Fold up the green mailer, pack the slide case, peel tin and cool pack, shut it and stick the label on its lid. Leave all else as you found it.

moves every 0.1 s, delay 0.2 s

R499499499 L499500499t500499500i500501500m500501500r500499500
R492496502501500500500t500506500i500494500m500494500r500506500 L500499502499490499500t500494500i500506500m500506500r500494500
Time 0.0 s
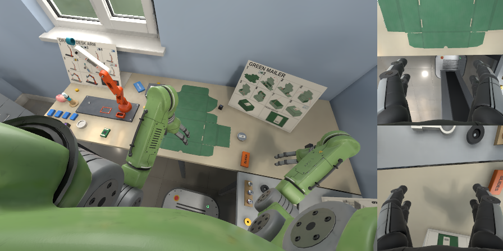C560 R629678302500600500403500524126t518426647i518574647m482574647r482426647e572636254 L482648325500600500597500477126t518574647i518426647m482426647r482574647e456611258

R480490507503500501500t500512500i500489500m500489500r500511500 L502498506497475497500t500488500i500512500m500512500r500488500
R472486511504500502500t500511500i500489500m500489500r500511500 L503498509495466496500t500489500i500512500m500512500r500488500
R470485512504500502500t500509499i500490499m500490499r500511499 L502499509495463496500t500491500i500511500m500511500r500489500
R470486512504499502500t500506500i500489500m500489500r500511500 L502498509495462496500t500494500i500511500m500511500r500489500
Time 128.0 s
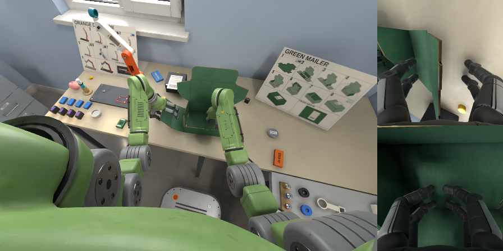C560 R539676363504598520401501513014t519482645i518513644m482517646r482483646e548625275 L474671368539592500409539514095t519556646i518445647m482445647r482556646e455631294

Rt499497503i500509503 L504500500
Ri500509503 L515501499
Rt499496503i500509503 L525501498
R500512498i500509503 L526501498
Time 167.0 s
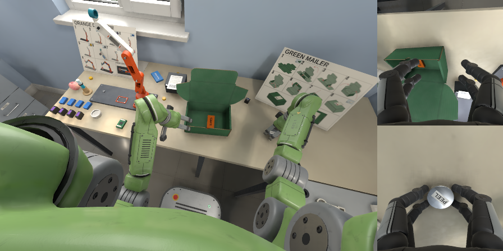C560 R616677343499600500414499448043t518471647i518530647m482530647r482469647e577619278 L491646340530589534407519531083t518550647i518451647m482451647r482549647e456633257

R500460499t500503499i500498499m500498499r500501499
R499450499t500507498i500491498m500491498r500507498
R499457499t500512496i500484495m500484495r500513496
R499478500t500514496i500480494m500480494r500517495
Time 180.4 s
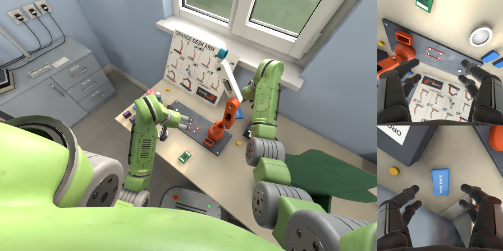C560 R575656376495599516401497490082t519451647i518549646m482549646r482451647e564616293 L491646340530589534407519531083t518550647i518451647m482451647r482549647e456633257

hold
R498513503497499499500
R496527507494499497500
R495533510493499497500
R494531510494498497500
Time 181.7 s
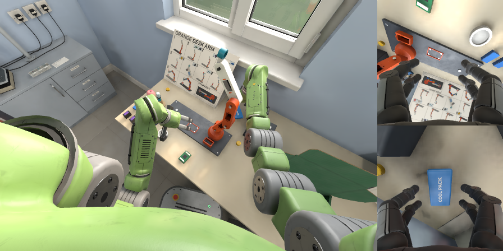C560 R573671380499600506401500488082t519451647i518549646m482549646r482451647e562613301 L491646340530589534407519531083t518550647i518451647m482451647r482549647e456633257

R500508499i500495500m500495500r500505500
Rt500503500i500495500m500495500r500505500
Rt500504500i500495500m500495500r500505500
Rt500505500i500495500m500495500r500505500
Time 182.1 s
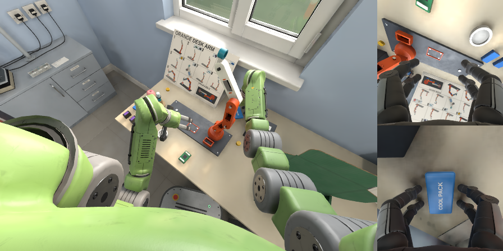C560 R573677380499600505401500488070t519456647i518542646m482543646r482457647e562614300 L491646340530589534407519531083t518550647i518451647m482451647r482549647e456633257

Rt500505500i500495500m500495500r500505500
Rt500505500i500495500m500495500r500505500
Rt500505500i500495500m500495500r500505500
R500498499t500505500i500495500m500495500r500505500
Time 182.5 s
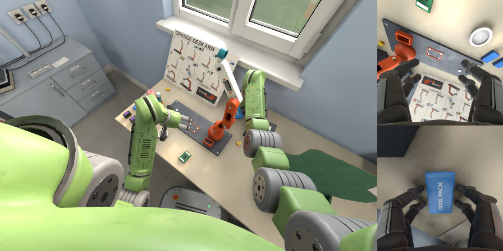C560 R574677380499600505401500488060t519462647i518538646m482537646r482463647e563614300 L491646340530589534407519531083t518550647i518451647m482451647r482549647e456633257

R500490498t500505500i500495500m500499500r500505500
R500479498501500500500t500501500i500499500m500498500r500502500
R501469496503500501500t500505499i500492499m500491499r500508498
R503464493505500502500t500509498i500485498m500484497r500514497
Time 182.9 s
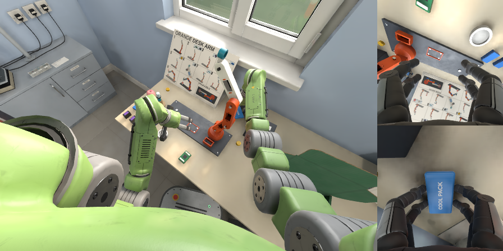C560 R574674380499600506401500488052t519467647i518535646m482535647r482466647e562614300 L491646340530589534407519531083t518550647i518451647m482451647r482549647e456633257

R503462491506500503500t500512497i500482496m500481496r500518496
R503464492506500503500
R503477495503500502500m500483496r500518496
R501491498
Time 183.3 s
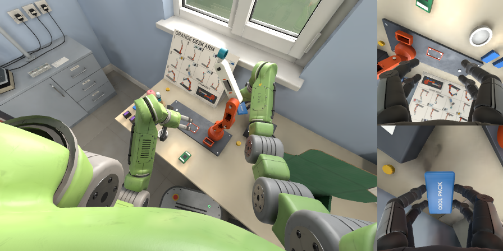C560 R574660378496599514401498488050t519467647i518533646m482533647r482467647e563615296 L491646340530589534407519531083t518550647i518451647m482451647r482549647e456633257

hold
hold
R504480488505502500500
R509461476510505499500
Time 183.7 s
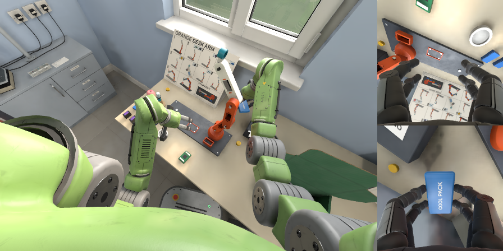C560 R575656377495599515401497488050t519467646i518533646m482533647r482467647e564615294 L491646340530589534407519531083t518550647i518451647m482451647r482549647e456633257

R511453469512505499500
R510453470512505499500
R509453472512504500500
R508453474513504500500
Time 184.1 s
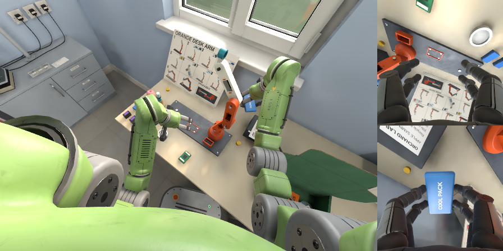C560 R578641368497596529400499493050t519467646i518533646m482533647r482467647e564618286 L491646340530589534407519531083t518550647i518451647m482451647r482549647e456633257

R508453474515503500500
R507452474516502500500
R506451474516501500500
R506452474516501500500
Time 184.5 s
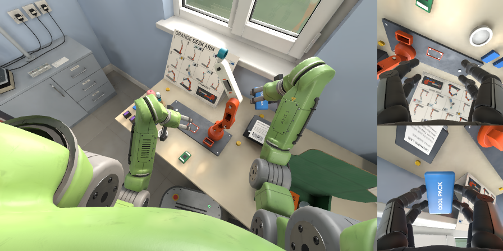C560 R582621358500587549400501498050t519467646i518533646m482533647r482467647e565620276 L491646340530589534407519531083t518550647i518451647m482451647r482549647e456633257

R506452474517502500500
R506452474517502501500
R506452475516501501500
R506455476515501500500
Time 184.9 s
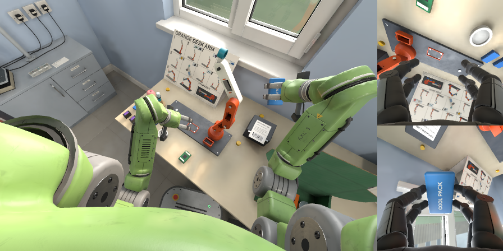C560 R585600348501572569400501501050t519467646i518533646m482533647r482467647e567621270 L491646340530589534407519531083t518550647i518451647m482451647r482549647e456633257

R503471484510501500500
R501489494
Re497499494
hold
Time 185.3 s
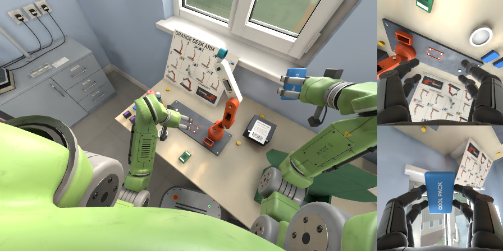C560 R587585340502559581400500503050t519467646i518533646m482533647r482467647e572620268 L491646341530589534407519531083t518550647i518451647m482451647r482549647e456633258

hold
B499500499
B492500494
B478500484
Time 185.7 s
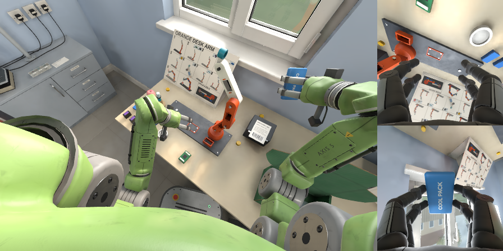C560 R587585341502559581400500503050t519467646i518533646m482533647r482467647e571620267 L491646340530589534407519531083t518550647i518451647m482451647r482549647e456633257

B462500474
B450501465
B444501461
R498498496501500500500 B443501459
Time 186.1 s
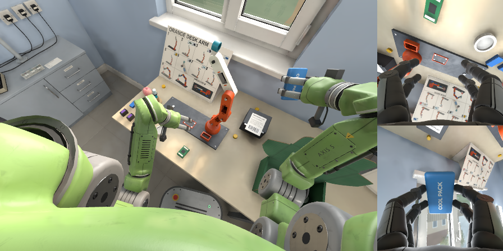C560 R587585339502560580400500503050t519467646i518533646m482533647r482467647e571620267 L491647339530590533407519531083t518550647i518451647m482451647r482549647e456632256

B447501462
B456501469
R499501505 B470501478
B486500489
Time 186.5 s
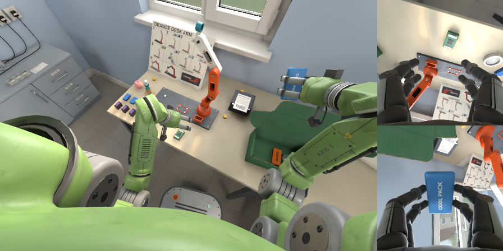C560 R587585341502558581400500503050t519467646i518533646m482533647r482467647e571620272 L491646341530589534407519531083t518550647i518451647m482451647r482549647e456633261

B495495496
B495486497
B490474493
B485463490
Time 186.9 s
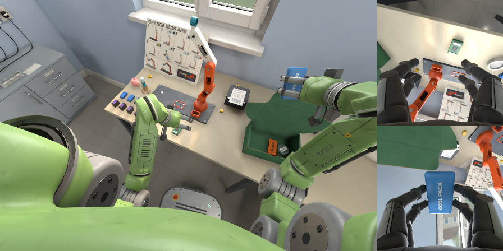C560 R587585341502559581400500503050t519467646i518533646m482533647r482467647e572620268 L492646341530589534407519531083t518550647i518451647m482451647r482549647e457633258

R505497490501500500500 B481454487
B477447485
B475442483
B475440483
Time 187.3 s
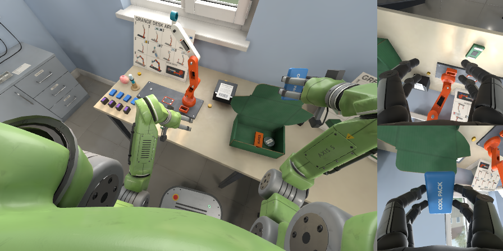C560 R587585340502559581400500503050t519467646i518533646m482533647r482467647e569620269 L491646340530589534407519531083t518550647i518451647m482451647r482549647e454633258

B475440483
B476443483
B478448485
B482456487
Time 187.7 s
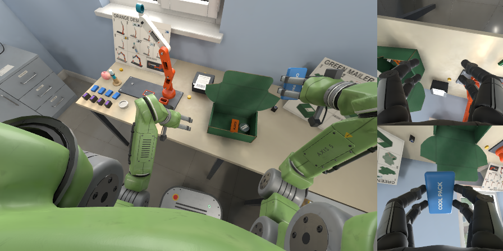C560 R587585340502559581400500503050t519467646i518533646m482533647r482467647e568620269 L491646340530589534407519531083t518550647i518451647m482451647r482549647e453633259

B486465490
B490476493
B494487496
hold
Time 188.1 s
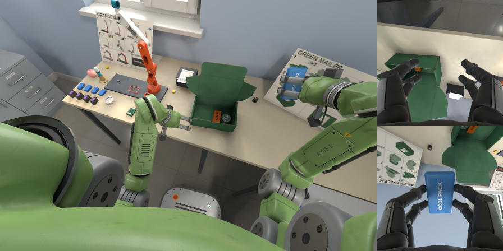C560 R586585341502558581400500503050t519467646i518533646m482533647r482467647e568620269 L490646341529589534407519531083t518550647i518451647m482451647r482549647e453633259

hold
hold
hold
hold
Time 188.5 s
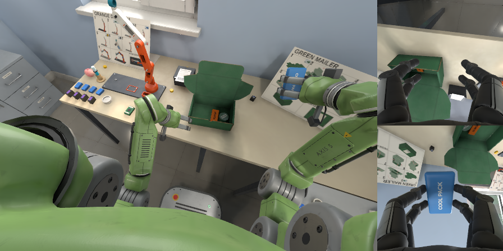C560 R587585341502559581400500503050t519467646i518533646m482533647r482467647e571620267 L491646341530589534407519531083t518550647i518451647m482451647r482549647e456633257

hold
hold
hold
R496501501499500500500
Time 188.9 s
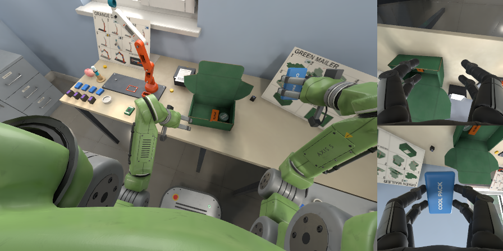C560 R587585341502559581400500503050t519467646i518533646m482533647r482467647e571620267 L491646341530589534407519531083t518550647i518451647m482451647r482549647e456633257

R483513507494501501500
R469526514489502501500
R461533518487503501500
R460533518487503501500
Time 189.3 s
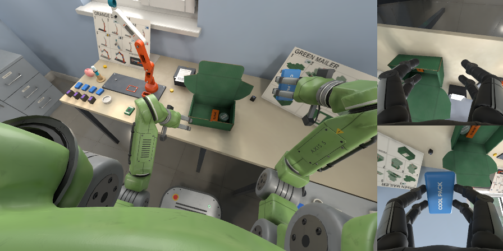C560 R582589343502563577400499504050t519467646i518533646m482533647r482467647e569620267 L491646341530589534407519531083t518550647i518451647m482451647r482549647e456633257

R460533518487502502500
R461534518486502502500
R461534518486502502500
R461533518487502502500
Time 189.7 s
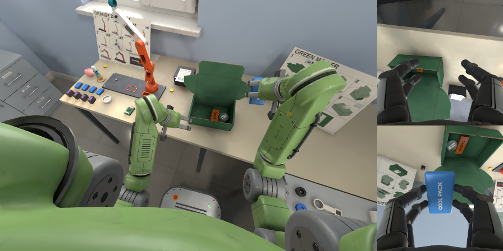C560 R566604351504578563400499508050t519467646i518533646m482533647r482467647e559620269 L491646340530589534407519531083t518550647i518451647m482451647r482549647e456633257

R461533519487502502500
R461533519487503502500
R462533519487503502500
R463534519487502502500
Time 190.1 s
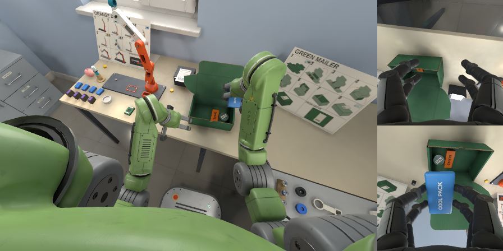C560 R549619359504589545401498512050t519467646i518533646m482533647r482467647e551618275 L491646340530589534407519531083t518550647i518451647m482451647r482549647e456633257

R465536520486502502500
R468538522486502503500
R473539523485503503500
R477541523486503503500
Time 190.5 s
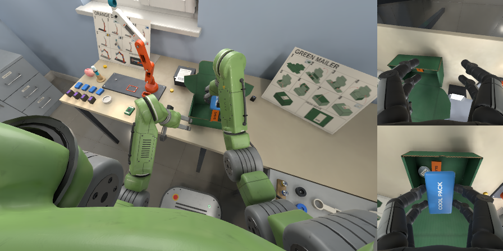C560 R534635367504597525401500516050t519467646i518533646m482533647r482467647e544616285 L491646340530589534407519531083t518550647i518451647m482451647r482549647e456633257

R484541517490502502500
R491541510494501502500
R497541504
R500540501
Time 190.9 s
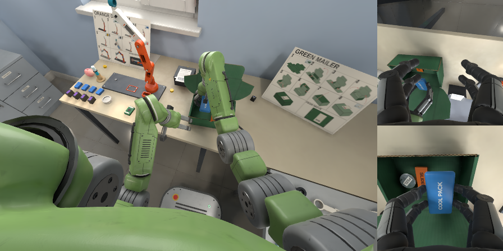C560 R525653374503600505402502520050t519467646i518533646m482533647r482467647e540612297 L491646340530589534407519531083t518550647i518451647m482451647r482549647e456633256

R501537499
R501531500
R502524500
R502516500
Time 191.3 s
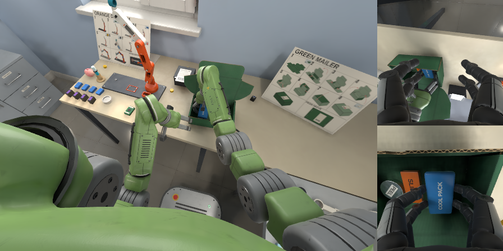C560 R524670375502600504402501520050t519467646i518533646m482533647r482467647e539616298 L491646340530589534407519531083t518550647i518451647m482451647r482549647e456633257

R502507499
R501501499
hold
hold
